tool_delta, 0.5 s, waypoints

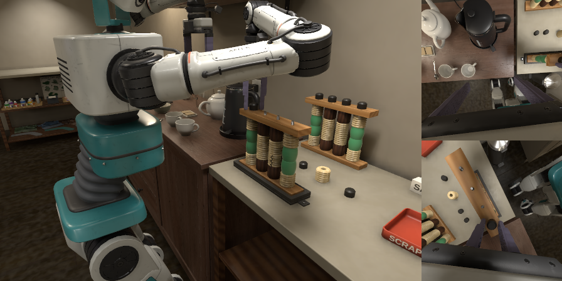R 128 219 839, 0 100 0, -99 0 12, 37. L -48 129 1065, 0 100 0, 56 0 -83, 128. Base. Camera 443, -1 37 93, 100 2 0

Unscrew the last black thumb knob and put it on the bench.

R500500499500500622500 L500499500 B500500500
